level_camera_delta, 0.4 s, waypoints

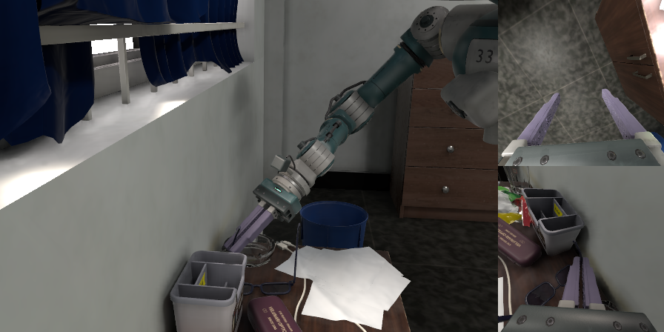R -28 384 782, -67 58 -46, -67 -23 70, 4. L 473 334 485, -3 100 -1, -86 -2 51, 80. Camera 465, 0 29 96, 100 0 0

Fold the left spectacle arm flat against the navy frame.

R515507499499500524512 L500500500
